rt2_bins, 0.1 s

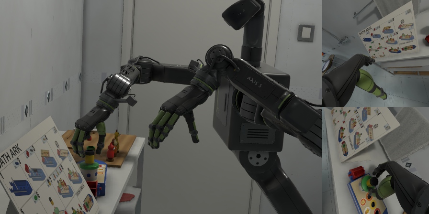R 509 63 129, 0 0 -100, 84 54 0, 43, tips 15 18 124, 24 76 125, 7 76 125, -10 41 61, -21 39 56. L 296 401 268, -1 0 -100, -94 -35 0, 96, tips 15 12 123, 21 -106 124, 4 -106 125, -13 -107 122, -28 -104 102. Base. Camera 456 1646 613, -10 -97 -21, -99 8 6

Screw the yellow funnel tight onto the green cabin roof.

0 128 129 128 128 128 159 141 128 128 128 128 128 128 128 128 128 128 128 128 128 128 129 128 128 128 128 128 128 0 128 128 128 128 128 128 128 128 128 128 128 128 128 128 128 128 128 128
